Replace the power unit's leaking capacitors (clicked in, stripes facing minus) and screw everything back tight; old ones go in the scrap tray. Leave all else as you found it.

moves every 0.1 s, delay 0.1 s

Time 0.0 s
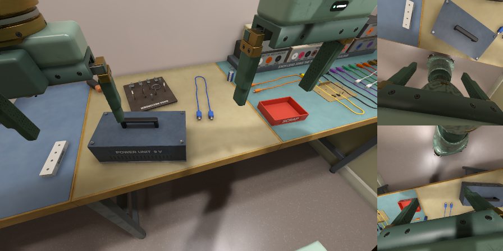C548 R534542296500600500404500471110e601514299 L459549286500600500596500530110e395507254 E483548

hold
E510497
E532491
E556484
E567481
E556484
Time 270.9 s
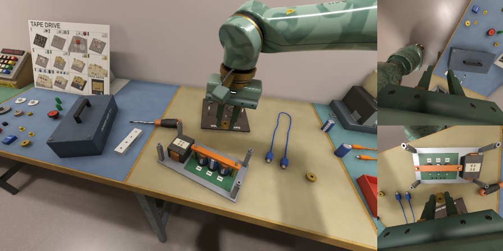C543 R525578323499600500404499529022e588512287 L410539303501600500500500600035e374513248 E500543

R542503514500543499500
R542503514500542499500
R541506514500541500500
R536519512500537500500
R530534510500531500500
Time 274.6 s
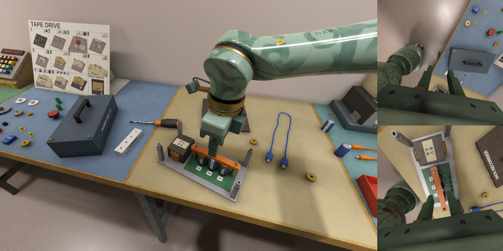C543 R518585309500600500550500587032e587517289 L410539303500600500500500600035e374513248 E500543

R501509499500500500495
R500514499
R500515500500499500500
R500513500
R500509500
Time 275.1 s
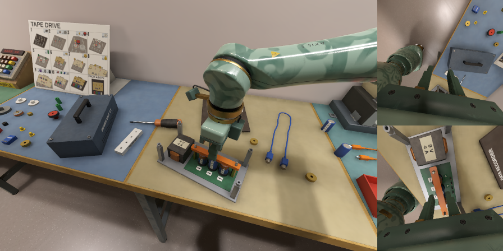C543 R518590309500600500549500587027e587520290 L410539303500600500500500600035e374513248 E500543

R500505499
hold
hold
R500499500500500500473
hold
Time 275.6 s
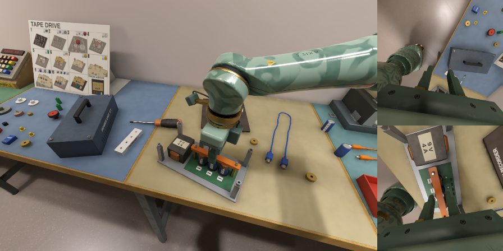C543 R518593309499600500549500587027e587522291 L410539303500600500500500600035e374513248 E500543

hold
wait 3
R501494499
R501489499
R500486499
R500484500
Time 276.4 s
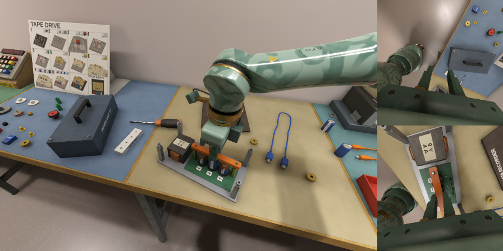C543 R518591309499600500549501587014e587520290 L410539303500600500500500600035e374513248 E500543

R500479501
R502475505
R506481520
R510490538
R513499548
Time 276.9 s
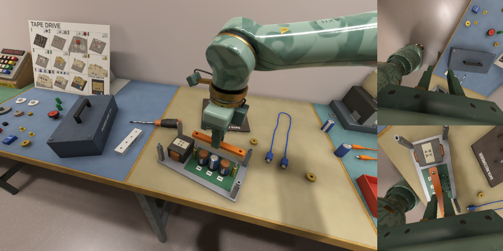C543 R519581313499600500549500587014e587515289 L410539303500600500500500600035e374513249 E500543

R513505548
R511520539
R508535528
R504545516
R501545506
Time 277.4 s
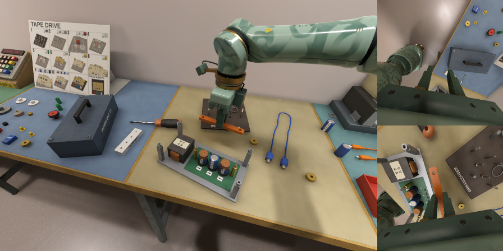C543 R525588334500600499549501587014e583521292 L410539303500600500500500600035e374513248 E500543

R500537500
R500526499
R500517499
R500510499501500500513
R500504499
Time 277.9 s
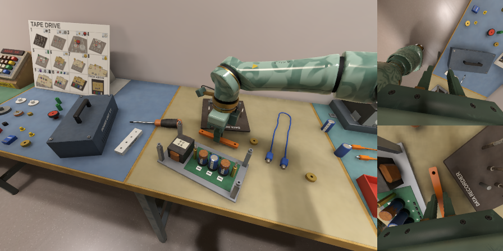C543 R525605335500600499549501587014e582531294 L410539303500600500500500600035e374513248 E500543

Re499497500
hold
R500499500
hold
hold
hold
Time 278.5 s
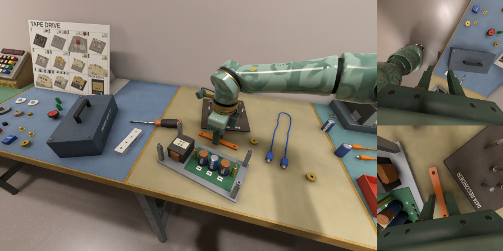C543 R525606335500600500549500587027e582531294 L410539303500600500500500600035e374513248 E500543

R500493499
R500484499 L501500500500500500476
R500470499 L507502501499501498500
R500459499500502500500 L516504502498503496500
R500453496500507500500 L529508504496505492500
R500455493499515500512 L541511507494507489500
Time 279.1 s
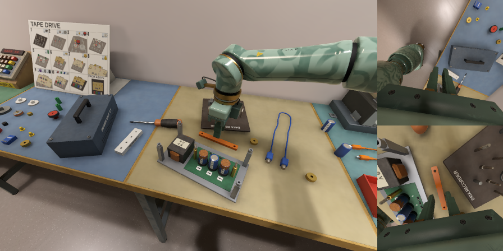C543 R525595335500600500549500587027e583525293 L413540304503600498502502600011e375513250 E500543

R500466489499527500500 L550514509493508486500
R500480486499537500500 L555515510493509484500
R500491483500541500500 L556515509494509483500
R501496483500541500500 L556514509494509482500
R500499483499542500500 L556514509495508482500
